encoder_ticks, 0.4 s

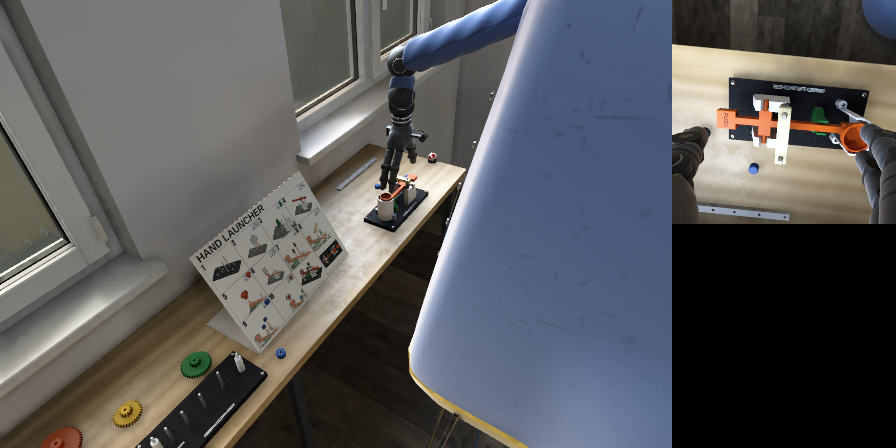R joints 70 73 -96 91 -65 -8 15, 635 -667 899, 1 -2 -100, -3 100 -2, 152, tips 0 -91 177, 15 89 178, -15 89 179. Torso joints 911. Base. Camera 8 454 1701, 50 -61 -62, -81 -58 -8
2849,2878,953,3082,1313,1963,2218,152,0,-91,177,15,89,178,-15,89,179,911,0,0,2048

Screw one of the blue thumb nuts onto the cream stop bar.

2876,2885,930,3067,1323,1966,2109,129,0,-75,176,15,73,178,-15,73,178,910,0,0,2048
